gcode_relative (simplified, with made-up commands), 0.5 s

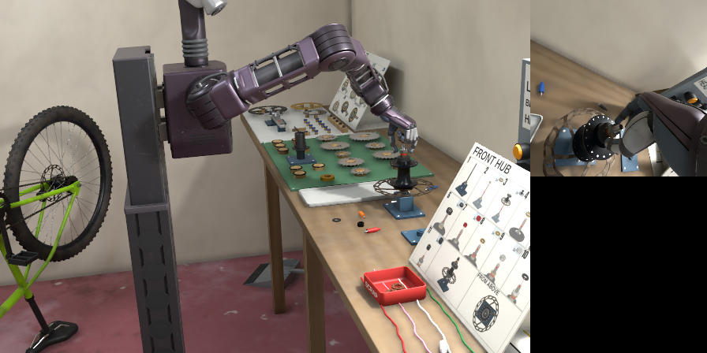R 565 -85 175, -1 -1 -100, 89 -45 0, 15, tips 12 20 104, 13 58 105, 5 37 61, -8 34 53, -19 34 48. Base. Camera -22 -1746 673, 12 94 -30, 99 -15 -6

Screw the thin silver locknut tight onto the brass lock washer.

G91 G1 X-0.4 Y-0.4 Z0.1 A0.3 B-0.2 C53.1 S14.2
M100 (ring) 0.0 -0.1 1.5
M100 (little) 0.5 -0.5 1.6
